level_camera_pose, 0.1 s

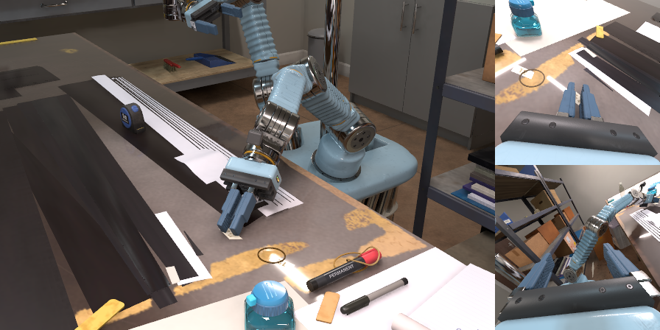R -66 315 1581, 73 7 -68, -66 31 -68, 94. L -38 509 807, -39 53 -75, -89 0 46, 14. Camera 528, -1 44 90, 100 2 0
R483579645573507432434531432094 L491627452461553425411500546014

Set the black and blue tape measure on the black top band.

L491628452456553428415500552014
